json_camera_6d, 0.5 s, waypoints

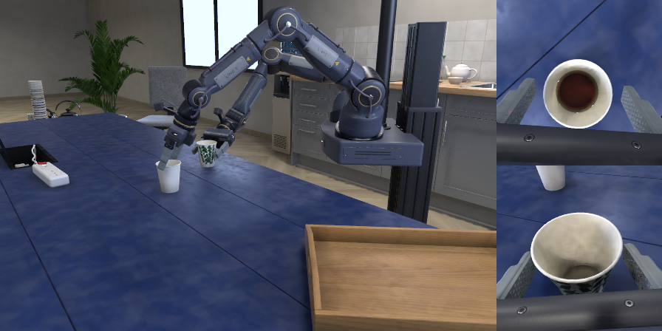R -155 -49 1454, -45 63 -63, -87 -14 48, 96. L -242 -15 1191, -42 84 33, 17 -28 94, 96. Camera 1172, -1 -96 -29
{"right": {"position": [-0.155, -0.049, 1.454], "rotation": [-0.218, -0.760, -0.612, -0.866, -0.140, 0.481], "gripper": 0.096}, "left": {"position": [-0.242, -0.015, 1.191], "rotation": [-0.891, -0.454, 0.024, 0.170, -0.284, 0.944], "gripper": 0.096}}

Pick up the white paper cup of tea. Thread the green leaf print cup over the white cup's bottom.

{"right": {"position": [-0.155, -0.049, 1.453], "rotation": [-0.216, -0.767, -0.604, -0.867, -0.134, 0.480], "gripper": 0.096}, "left": {"position": [-0.241, -0.015, 1.191], "rotation": [-0.890, -0.455, 0.024, 0.171, -0.283, 0.944], "gripper": 0.096}}
